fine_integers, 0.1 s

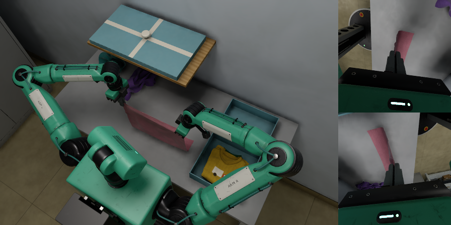R 389 -47 254, -8 31 -95, -100 -2 8, 2. L 389 274 253, -8 -10 -99, 100 0 -8, 2. Base. Camera -96 -393 1452, 39 32 -86, 52 -85 -8
38931,-4704,25426,-20896,20786,4246,173,38896,27371,25316,21988,22181,-2053,173,0,0,0

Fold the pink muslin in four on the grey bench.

37303,-4805,23848,-21177,21016,4735,1,37252,27352,23600,22219,22338,-2585,0,2,5,-1
